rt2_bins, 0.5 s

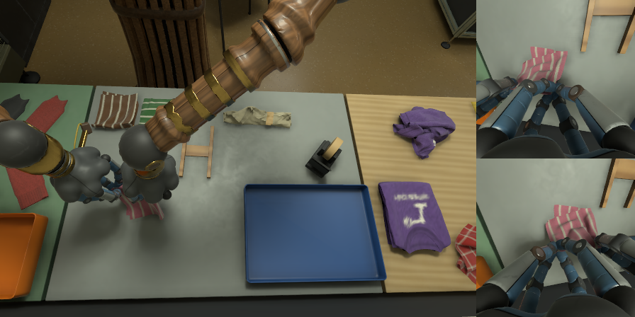R 705 -29 106, 1 19 -98, 71 69 14, 0, tips 0 -6 181, 13 0 180, 0 13 180, -13 2 180. L 705 81 106, 0 -18 -98, -70 70 -13, 3, tips 0 7 180, 13 1 177, 2 -15 178, -5 -4 181. Base. Camera 890 266 800, -37 7 -93, 1 100 7

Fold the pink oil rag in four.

0 128 131 172 128 128 128 255 128 128 128 128 128 128 128 128 128 128 128 128 128 131 173 128 128 128 255 128 128 128 128 128 128 128 128 128 128 128 128 128 128 128
